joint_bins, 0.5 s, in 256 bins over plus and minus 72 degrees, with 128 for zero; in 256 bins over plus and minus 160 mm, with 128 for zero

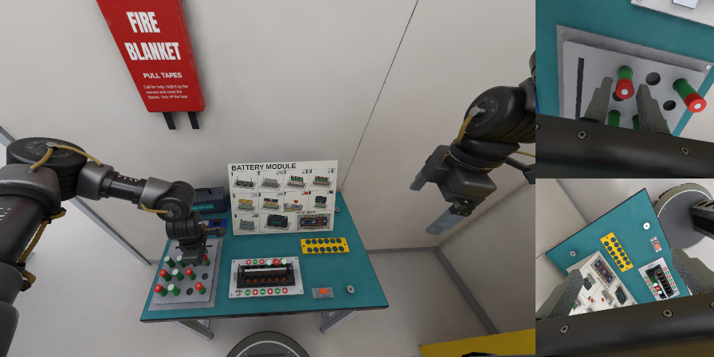R joints 145 53 -126 135 -76 29 -89, 374 -354 375, 0 0 -100, -96 28 0, 110. L joints 87 28 -124 116 -59 -16 85, 411 212 54, 0 0 -100, -100 -1 0, 32. Torso joints 848. Base. Head -2 45. Camera 132 -2 708, 71 -2 -70, -3 -100 0

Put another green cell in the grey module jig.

128 128 128 128 128 128 128 255 128 128 128 128 128 128 129 22 128 128 128 128 128 128
